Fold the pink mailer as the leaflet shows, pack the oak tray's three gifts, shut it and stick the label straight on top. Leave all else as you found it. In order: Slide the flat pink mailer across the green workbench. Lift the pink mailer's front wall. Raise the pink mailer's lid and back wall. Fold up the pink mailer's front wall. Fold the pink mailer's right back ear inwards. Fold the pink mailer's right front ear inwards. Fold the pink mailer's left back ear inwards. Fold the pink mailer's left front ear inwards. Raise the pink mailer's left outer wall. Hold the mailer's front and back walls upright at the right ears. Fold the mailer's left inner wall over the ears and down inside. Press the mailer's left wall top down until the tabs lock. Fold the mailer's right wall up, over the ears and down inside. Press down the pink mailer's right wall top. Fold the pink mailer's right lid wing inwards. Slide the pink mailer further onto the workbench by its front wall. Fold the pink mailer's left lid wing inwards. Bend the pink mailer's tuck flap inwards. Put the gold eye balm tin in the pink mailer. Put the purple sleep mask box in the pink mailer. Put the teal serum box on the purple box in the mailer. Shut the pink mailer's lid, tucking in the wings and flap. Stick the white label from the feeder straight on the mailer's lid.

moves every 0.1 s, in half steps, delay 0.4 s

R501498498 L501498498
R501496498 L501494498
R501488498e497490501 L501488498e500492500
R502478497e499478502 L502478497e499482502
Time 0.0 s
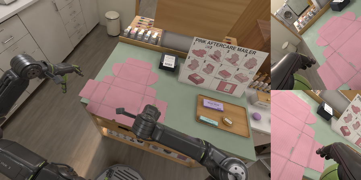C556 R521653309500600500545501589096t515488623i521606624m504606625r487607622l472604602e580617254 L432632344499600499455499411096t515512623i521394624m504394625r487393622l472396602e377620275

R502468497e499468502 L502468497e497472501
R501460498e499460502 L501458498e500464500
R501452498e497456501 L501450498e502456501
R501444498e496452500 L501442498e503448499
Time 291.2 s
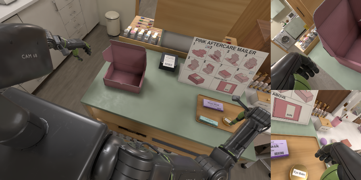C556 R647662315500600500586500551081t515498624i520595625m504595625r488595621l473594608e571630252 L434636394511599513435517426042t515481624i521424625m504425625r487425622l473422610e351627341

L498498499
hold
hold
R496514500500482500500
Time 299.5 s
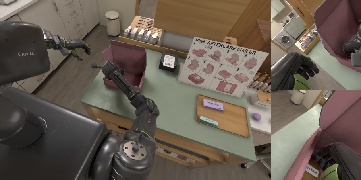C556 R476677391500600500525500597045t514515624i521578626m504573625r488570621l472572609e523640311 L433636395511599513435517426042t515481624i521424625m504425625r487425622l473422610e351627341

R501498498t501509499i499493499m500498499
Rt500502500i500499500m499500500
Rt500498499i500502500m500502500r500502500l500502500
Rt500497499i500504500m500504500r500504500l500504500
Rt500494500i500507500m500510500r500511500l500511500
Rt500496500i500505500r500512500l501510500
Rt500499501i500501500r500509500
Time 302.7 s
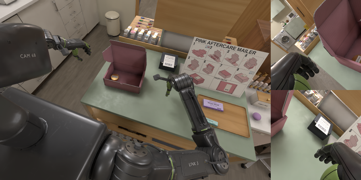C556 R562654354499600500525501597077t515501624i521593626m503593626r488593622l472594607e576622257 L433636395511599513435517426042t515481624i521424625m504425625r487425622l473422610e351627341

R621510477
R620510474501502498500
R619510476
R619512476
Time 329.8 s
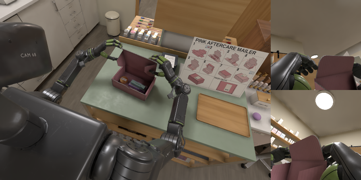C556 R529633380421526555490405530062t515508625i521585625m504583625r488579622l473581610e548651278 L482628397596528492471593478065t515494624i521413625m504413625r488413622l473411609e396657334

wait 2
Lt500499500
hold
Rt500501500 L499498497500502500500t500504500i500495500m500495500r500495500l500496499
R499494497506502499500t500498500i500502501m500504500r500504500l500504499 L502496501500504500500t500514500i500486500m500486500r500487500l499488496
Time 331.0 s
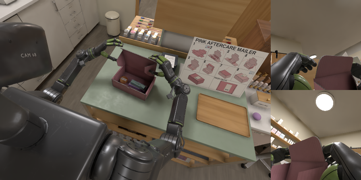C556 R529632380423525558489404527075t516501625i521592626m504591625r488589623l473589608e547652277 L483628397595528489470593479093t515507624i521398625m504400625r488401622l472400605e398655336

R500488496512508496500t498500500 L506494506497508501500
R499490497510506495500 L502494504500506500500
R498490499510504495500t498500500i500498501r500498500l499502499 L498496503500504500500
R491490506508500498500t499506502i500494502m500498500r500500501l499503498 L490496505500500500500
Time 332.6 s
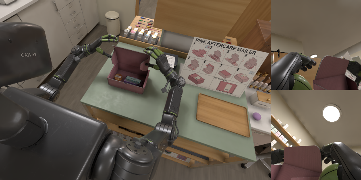C556 R522628389423520560483402510083t515497625i521595626m504596625r488593622l473594607e542648291 L474627404596528491471593477093t515507624i521399626m504399625r488399621l472400605e392653338

Rt500499500
Rt500501500i500499500 L499500497t500495500i500506500m500506500r500507500l501505502
R498502499502498501500t500506501i500497500m500498500 L500502496t500489500i500512500m500512500r500513500l501510504
R500504500500496500500t500512502i500494500m500497500 L500504496501498498500i500511500m500512500r500512500l500506503
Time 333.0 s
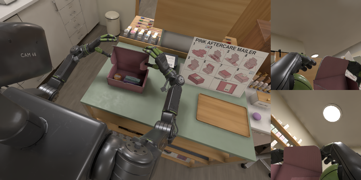C556 R521628390423520560482402510086t515495625i521596626m504596625r488591622l473592608e542648291 L474627404596528492471593477093t515507625i521399626m504399625r488399621l472400605e392653338

R502504501500496500500t500513502i500493501m500496500 L502504494501496498500t500491499i500503499m500505500r500506500l499503501
R502506501t500512501i500494501m500496500r500498500l500499501 L502504494501496498500t500496500i500503500m500503500
R500506500500498500500i500495500 L500504493t501499500i500500499m500501500
R499506502500498500500t499507500m500498500r500498500l500498501 L500506493503498499500t501494500i500504500m500503500
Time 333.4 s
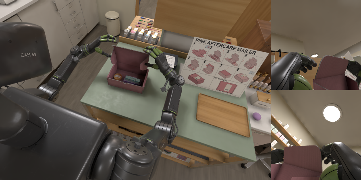C556 R521628390422520559483402510083t515497625i521594626m504595625r488591622l472593608e542648292 L474628403596528492471593477077t515500625i521408626m504408625r488409621l473410609e392654338

R501506503500496500500i500496500m500498500r500498500l500499500 L502506494503496499500t501489500i500506500m500504500
R502506501t499505499i500496500m500497500r500497500l500499500 L502506494t501485500i500508501m500504500
R502508501500498500500t499504499i500495500r500497500l500498500 L502508494503498499500t500502500i500499500m500499500l499496499
R500510500503498499500t499504499m500498500r500497500l500498500 L503510492504498498500t500507500i500497500
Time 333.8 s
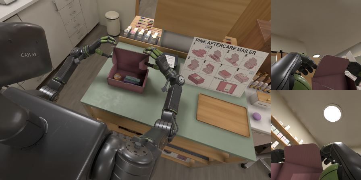C556 R522630390421520558482402510067t516507627i520588626m504590625r488590622l473590609e542647293 L474629403596528494472593477068t514495624i521412625m504412625r488412621l473414610e393655336

R499514494508498498500t499506499i500493500m500495500r500495500l500496500 L499516490508498498500t500510500l500497499
R496518488514498497500t499506499i500491500m500494500r500495500l500495500 L497518486514498497500t500507500i500498500l501500500
R495522482520500494500i501490499m500493499r500493500l500493500 L496520481520498494500l500501500
R492522476526500493500t497501499r500493500l500494500 L494522475526500493500
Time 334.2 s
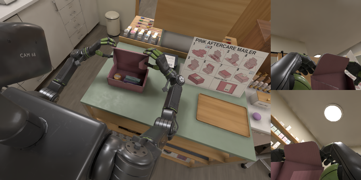C556 R522632391420520556482402510060t517512626i520587626m504587625r488587622l473588609e542645295 L474631402596527497473594479058t515488625i521415626m504415625r488412621l472412610e393657334

R489522472530500490500t497498500i501491500m500498500 L492520471529500492500t500496500i500502500m500501500r500506500l500505500
R491520473530500490500t497496499i500492500e498504496 L492518471529500492500t500489500i500505500m500502500l500502499
R495514482519500493500t497495500i500493500m500501500 L496510481519500493500t501484500i500508500m500504500
R497506493t498495500i500494500m500501500 L500502493507502497500
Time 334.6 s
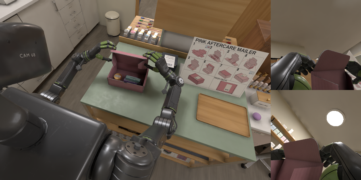C556 R522635388420516557479402498051t518517625i521587625m504580625r488579622l473581609e540646295 L473635399597524502476597490069t515496625i521411625m504413625r488412621l473412610e395659330

Li500507500m500505500r500504500l499503499
Rt498498500i500495500 Lt500496499i500507500m500505500r500506500l500506500
R497500498t499498500 L499500497500500500500t500499500r500506500l500506500
R497512486510498495500 L497508486513498499500t500501500i500505500e494502494
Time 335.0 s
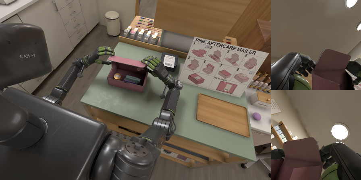C556 R521638383420510560475405483055t517513624i521586625m504580625r488576622l473579609e540647295 L472638394598518505481598506056t515486625i521414625m504416625r488418621l473416609e397661327

R494524472522496488500t499499500 L493518474527494495500t500502500e492506486
R496530462522502481500 L489524469534494498500i500503500e489510479
R499532457514508474500 L487522468536492504500t500502500i500502500m500499500e488510478
R501530453508514469500 L484520469533490511500t499499500i500503500m500501500r500502500l500502500
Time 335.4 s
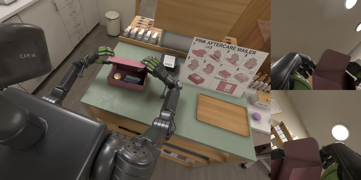C556 R520638383420510560474405482058t516509625i521585625m504580625r488576622l473579609e540647294 L472638394598518505481598507049t516484624i521417626m504421625r488424621l473422609e396661327

R504528453504520464500 L481520469530488519500t500502500i500499500m500497500r500493500l500492500
R503530454504522464500 L481522469528486523500t500508500i500493500m500492500r500488500l500490501
R500530460503520469500t500499500i500503500m500507500r500511500l499511500 L482522472528484523500t500508500
R501502484490510486500i501505500 L484524473528484520500t500505500
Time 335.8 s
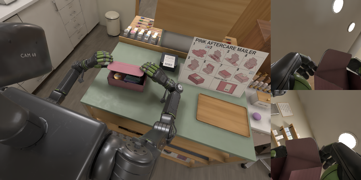C556 R520645376424515563459413471059t515508625i521585625m504580625r488576622l473579609e542652285 L470643388597517515479593529051t515487624i521420626m504421625r488425621l473423609e393663321

R506466513473500509500r500509500 L485524474526484519500t500501500l500498499
R513446532461494520500t500499500i501502500 L493500493501492513500
R519444533456494522500i500499500e533464537 L501468517472502503500l500497499
R526444530455496519500e538458533 L505446534457506501500l500497499
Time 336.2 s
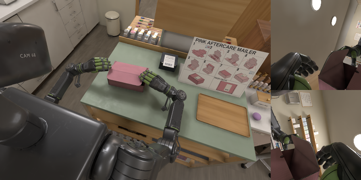C556 R521652368439531574436426478062t515508625i520586625m504584625r488582622l472586610e545656271 L466649383591527530461580545064t515493625i521414626m504414625r488414621l472413610e385665314

R530448528457500516500 L503444537454506502500i500502500
R522462518471500508500 L498444537453504503500l499497499
L494446536454502506500i500502500
L493462526468500506500e481472542
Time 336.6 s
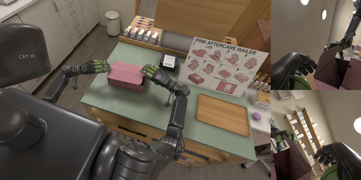C556 R524642374432542561447415500065t515507625i521588625m504587625r488587622l472590609e551648278 L465647383588536531454580539066t515493625i521412625m504414625r488413621l473413610e382663317

hold
Li500499500
R499498497500500500500
R502496497t500503500i500496500m500496500r500497500l501497500 L498496499500500500500t500503500i500496500m500496500r500496500l500495498
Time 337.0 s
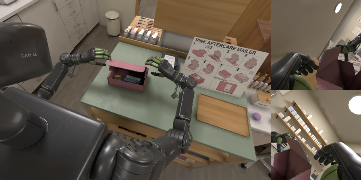C556 R528637377430548552452414515065t515507625i521587625m504587625r488587622l472590609e554644281 L465636391587548515451586512065t515493625i521414625m504414625r488413621l473413610e379657328

R524486489493500493500t500511500i500488500m500488500r500488500l501487500 L477490509496496507500t500515500i500485500m500484500r500485500l499487495
R548474476483500482500t500511500i500488500m500488500l500488500 L452482524492490516500t500518499i500482499m500481500r500481500l500488495
R551468468473498471500t500510500i500503500m500488500r500488500l500489500 L449482536488484530500t500513498l500491496
R539470465465496461500t500510500m500488500r500488500l500489500 L462492542483480539500l499493496
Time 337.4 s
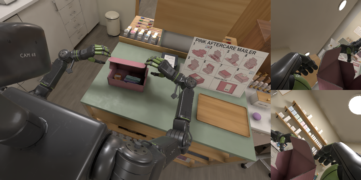C556 R528637377430548553452414515065t515507625i521587625m504587625r488587622l472589609e554644281 L464636392586548514450586509065t515493625i521413625m504413625r488413621l473413610e378657328

R524474466462500459500t500510500m500488500r500488500l500488500 L477500544479478544500
R514478466460504458500t500511500m500488500r500487500l500488500 L486504548477476547500
R497484463461514464500t500512500m500495500r500494500l500495500 L501508548478474545500l500499500
R482488461466526471500t500505500m500495500r500495500l500495500e535454463 L516516546482476540500l501501501
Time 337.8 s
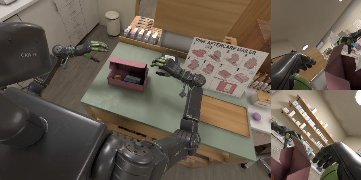C556 R537633372438566543439425526042t515519625i521581626m504572625r488573622l473574609e564634278 L456634398576563516436577499096t515511623i521395625m504394625r488394621l473400605e367648334

R465496459472540477500t500505500 L539532539485480535500l501500500
R449498456478552482500t500503499i500497500m500498500r500506500l500506500 L561546534489482529500
R441502455481556486500i500498500m500499500r500502500l500503500 L568556527491486522500l500499500
R438502456480556487500t500502500i500488500r500498500l500498500 L565564520494490517500
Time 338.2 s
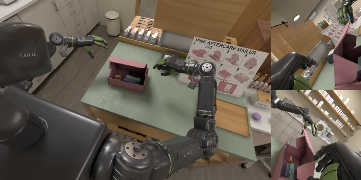C556 R540630364463590523424457549025t515533625i521585625m504560625r488560622l473562609e573622272 L453637409548587515417550475096t515512623i521395625m504394625r488393621l472396602e366635347

R430502461480556487500i500488500 L547570511495494511500
R424502466481556488500i500488500 L526574500498496506500
R407500479484552492500i500487500 L508576491
R386498490486546496500i500488500 L500576486
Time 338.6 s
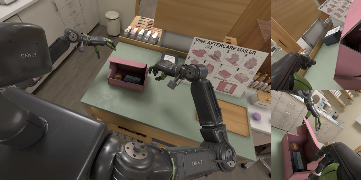C556 R530631354484597516444478580018t515536624i521582625m504557625r488562622l472564610e578616263 L465648416527595512413530461096t515512623i521395625m504394625r488393621l473396603e380634354

R368498499486542496500t500502499i500497500 L497550489
R358496505487540499500t500500499i500499500e398490672 L499520494
R354496507486538500500t500499500i500495500e389444662
R359498506486536500500e388418637
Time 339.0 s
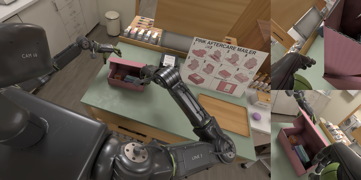C556 R514632348497600507478493597009t515537625i521565626m504557625r488558622l472559610e572617281 L470664416523597511413525458096t515512623i521395625m504394625r488393621l472396602e383639351

R406498502491526499500e421434585
R463496498e466472531
R498498496
hold
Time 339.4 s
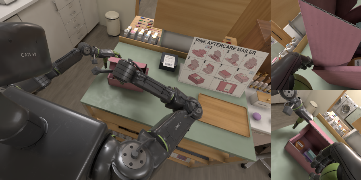C556 R484632349499600497507503600006t515537624i521559626m504557625r488558622l472559609e549608315 L469669416523597511413526458096t515512623i521395625m504394625r488393621l472396602e383640350

hold
hold
hold
R501498498 L497496498
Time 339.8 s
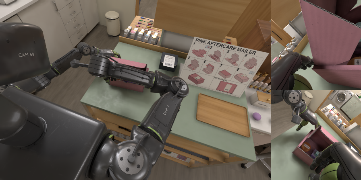C556 R475632350500600495515505599005t515536624i521557626m504557625r488558622l473559609e545605319 L469669415523597511413526458096t515512623i521395625m504394625r488393621l472396602e383640350

L498496499
hold
hold
hold
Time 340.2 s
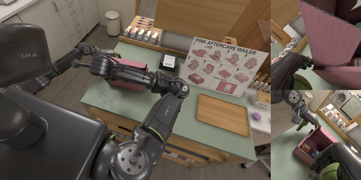C556 R475632350500600495515505599005t515536624i521557626m504557625r488558622l472559609e545605319 L469669415523597511413526458096t515512623i521395625m504394625r488393621l472396602e383640350

R498486522497506501500e498472506 L504500490
R496474547492510502500e494440513 L503502483
R496474554492510502500e491436514 L505504482500502500500
R498486548493508503500e496450507 L503506483
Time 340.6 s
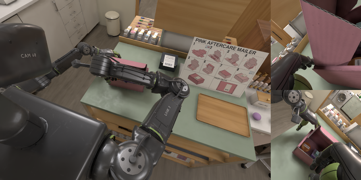C556 R476632350499600495515505599005t515536624i521557626m504557625r488558622l472559609e545605319 L469669416523597511413526459096t515512623i521395625m504394625r488393621l472396602e383640350

R501496536494506501500e498464503 L503500488
R505508527e496484502
R504528512e500512500
R503534502e508520495
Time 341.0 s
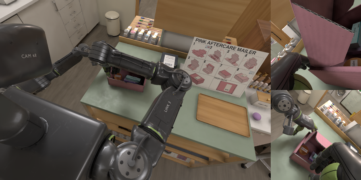C556 R475628360498599489521511597005t515536624i521557626m504557625r488558622l473559609e544593321 L470670413523597511412526459096t515512623i521395625m504394625r488393621l472396602e382642349

R502540497504500500500
R501544498507500500500 Li501499500
R501550498507500500500m500503501
R502546501508500498500 Li501499500
